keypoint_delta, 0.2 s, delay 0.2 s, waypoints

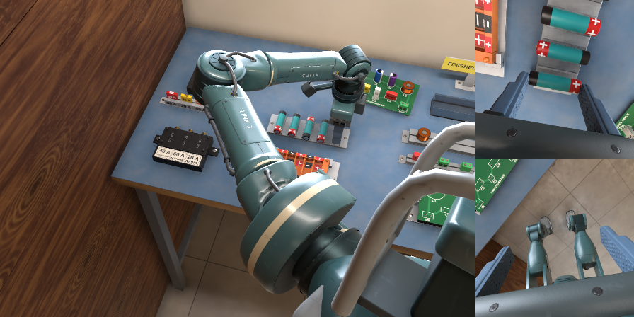R 456 747 323, 0 100 0, 65 0 -76, 110. L 209 932 733, 1 100 0, 29 -1 96, 64. Base. Camera 1827, -3 82 57, 100 4 0

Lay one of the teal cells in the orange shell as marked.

R500500500 L486478475496500489503500512 B500500500
